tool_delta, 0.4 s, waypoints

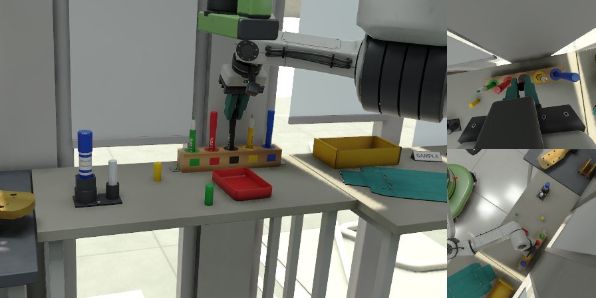R 42 283 1207, -15 91 39, 93 0 36, 16. Camera 420, 2 30 95, 100 -7 0

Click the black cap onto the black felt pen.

R497500507500500501514
